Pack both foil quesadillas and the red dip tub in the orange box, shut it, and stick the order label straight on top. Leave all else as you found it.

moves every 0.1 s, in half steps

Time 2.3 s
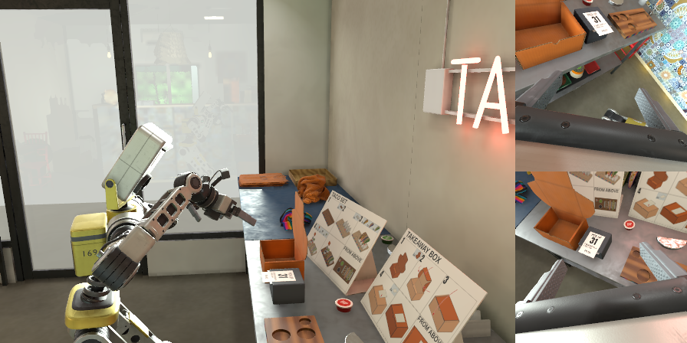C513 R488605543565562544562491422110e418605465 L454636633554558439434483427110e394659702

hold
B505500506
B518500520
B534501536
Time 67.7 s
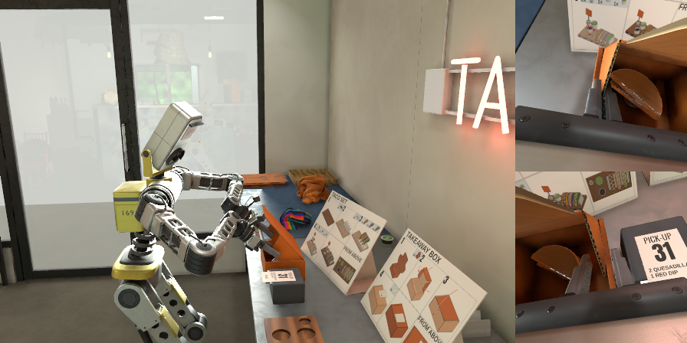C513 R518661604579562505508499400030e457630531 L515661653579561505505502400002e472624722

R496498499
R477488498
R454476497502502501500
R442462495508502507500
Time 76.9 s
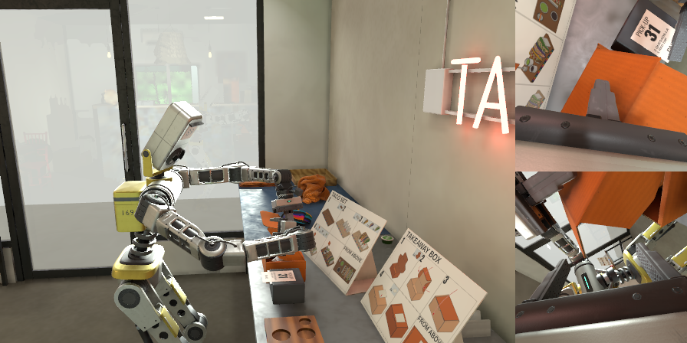C513 R512641598453530583495593464099e465632541 L533647621515591462407500463000e478605696

R498518527466480487500 L500504500500498500500
R497522554476486489500 L497504501
R497528546487494482500 L496502500
R502530522498498471500
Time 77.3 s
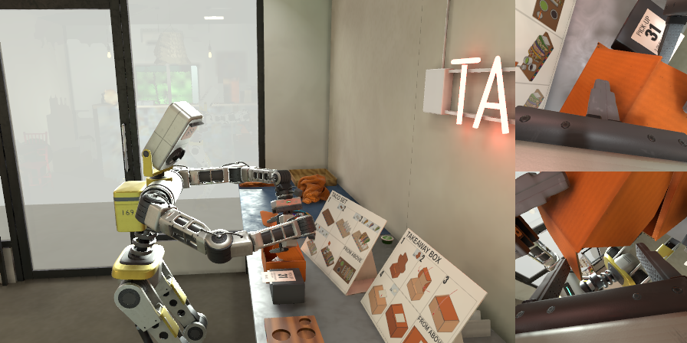C513 R511645606450546573507587450099e470628546 L532647621515591462407500462000e478605697

R509530505502500460500 L496502499
R515526501504500450500
R516522502505502446500 L498502499
R517522500503502446500 L496502499
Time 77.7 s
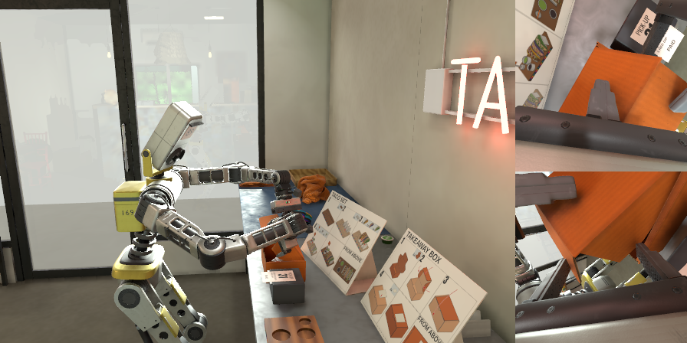C513 R514650607468558575536581453100e465630540 L532648621515591462407500462000e478605697

R517520500503500448500 L494504498
R519518501503500448500 L496504500
R522516500503500448500 L496504500
R522514500503500446500 L494504500
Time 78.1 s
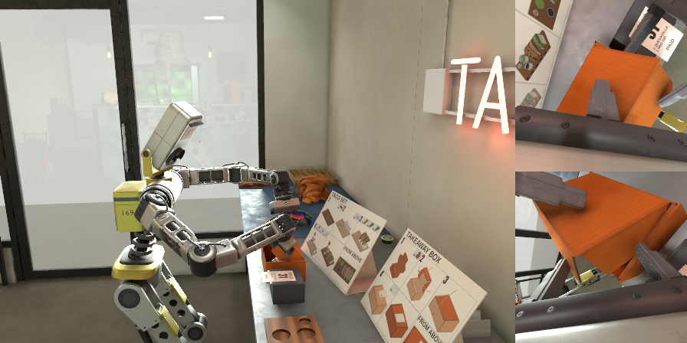C513 R518654607495564576568558455100e458633534 L530648620515591462407500462000e478606698

R522512500503502446500 L494504500
R519510501503502448500 L494504500
R517510500503502448500 L492506499
R515510499503500448500e462510475 L489508500
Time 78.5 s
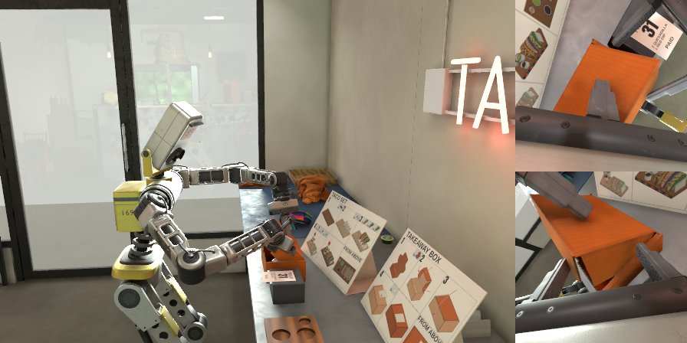C513 R521656607518560578583533456100e450636528 L529649620515591462407500462000e478606699

R511510500504500456500 L489508500
R509508499503502469500 L492506499
R504504500500502483500
L498502499
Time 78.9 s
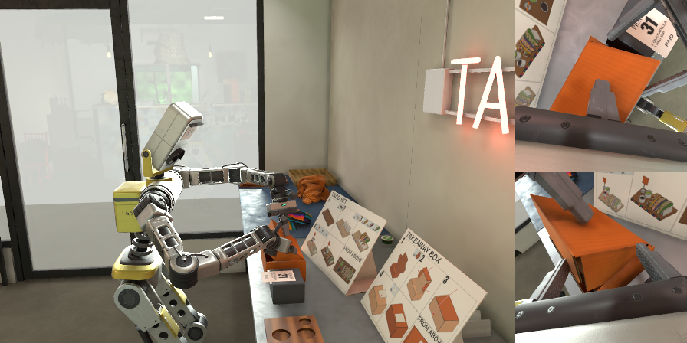C513 R522657608532552579589512456100e445638525 L527650620515591462407500462000e478607700

hold
hold
R500510500502500490500 L494506500
R496518499502500477500 L485512499
R492528499502502467500 L477522498
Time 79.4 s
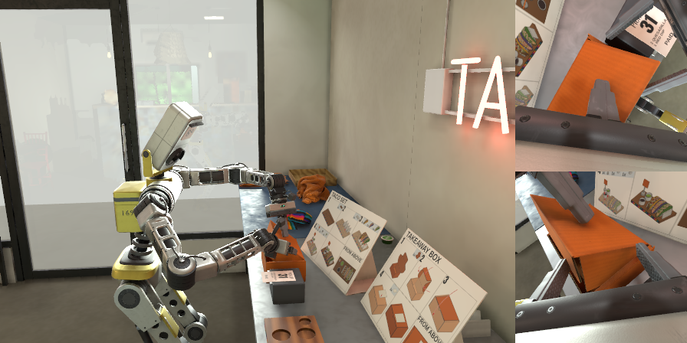C513 R522658608534550580590508457100e442639524 L526651620515591462407500462000e478607701

R490530498502502460500 L473528498
R487522495501502470500 L475530499
R482508491499502485500 L479528499
R469494480 L485522501
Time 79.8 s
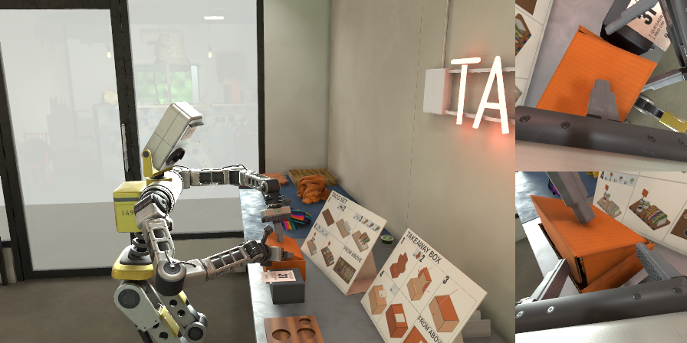C513 R518663607545541580589487456100e435641521 L521657620516591462407500462000e478610704

R456486470 L491514501
R455488472 L497506501
R468490482 L498506499
R484496492
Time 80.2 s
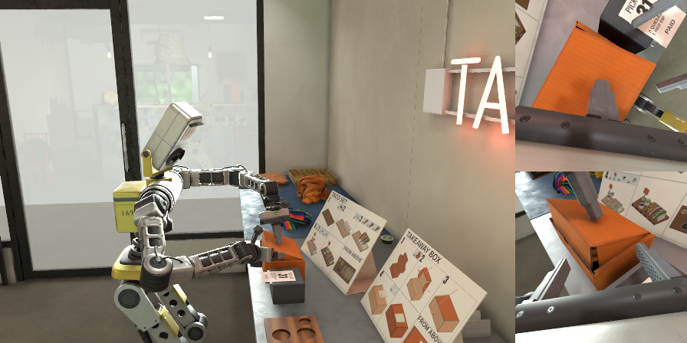C513 R511661601546540579589487456099e426634516 L520658620515591462407500462000e478611704

hold
R500500500 L500502500
hold
R501500498502500501460 L498504499
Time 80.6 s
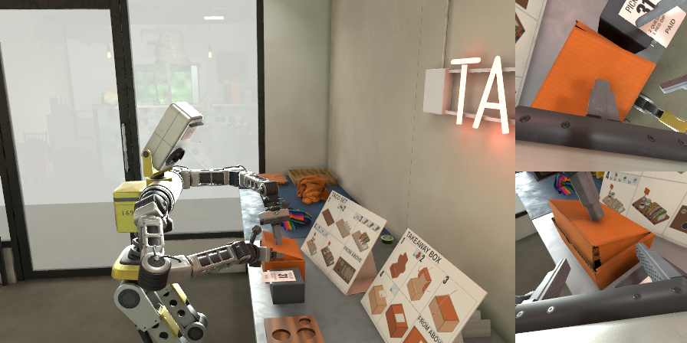C513 R509661601546540580589487456099e426634515 L520659620515591462407500462000e478611704

R498498489508504507460 L491518501
R493496474513508518460 L483532500
R490492458521512529471 L483536500
R487492450527516536500 L489534500
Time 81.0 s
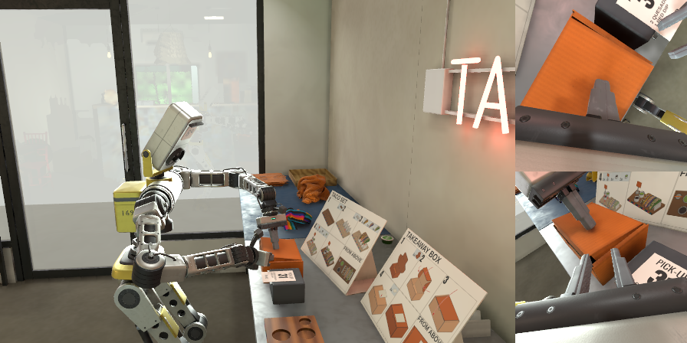C513 R508659594545537581586507449030e422631513 L517665620515591462407500462000e478613706

R489494451530520539500 L496528500
R490496458530520539500 L496522500
R491498469532518540500
R490502477531518542500 L500504500
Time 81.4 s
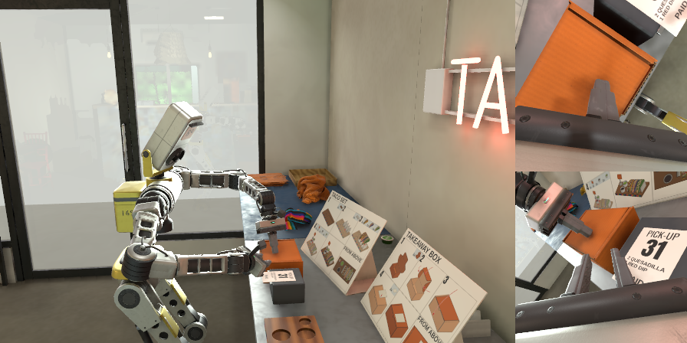C513 R506659586546533582573538444030e417624511 L517668620515591462407500462000e477615706

R491504477529520541500
R491504477530520539500
R491504477530518539500
R493506478529518541500
